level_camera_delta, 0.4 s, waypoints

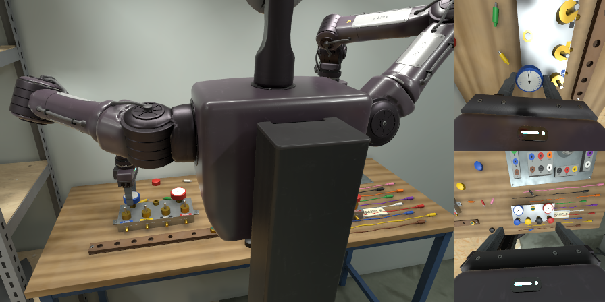R 318 329 971, 0 100 0, 98 0 21, 110. L -324 598 904, 0 100 0, 9 0 -100, 54. Base. Camera 673, 0 42 91, 100 -1 0

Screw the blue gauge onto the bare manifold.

R500500500 L500501500500494500512 B500500500
